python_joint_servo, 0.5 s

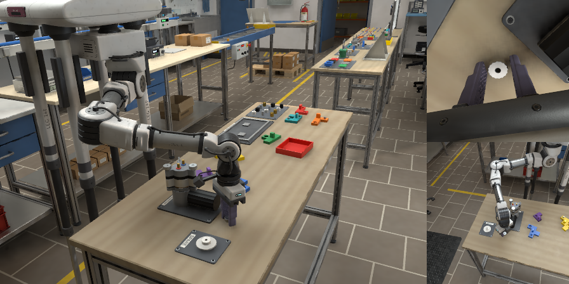R joints 58 87 -100 97 86 -81 -26, 752 -86 13, -1 -1 -100, -92 40 1, 33. Torso joints 665. Base. Camera 1315 -788 628, -60 70 -39, 76 64 -4
arm.servo_j([1.008, 1.513, -1.745, 1.696, 1.492, -1.422, -0.459])
arm.gripper.move(0.033)
torso.move(0.665)
base.move(0.000, 0.000, 0.000)

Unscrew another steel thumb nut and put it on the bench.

arm.servo_j([1.015, 1.542, -1.700, 1.713, 1.527, -1.463, -0.396])
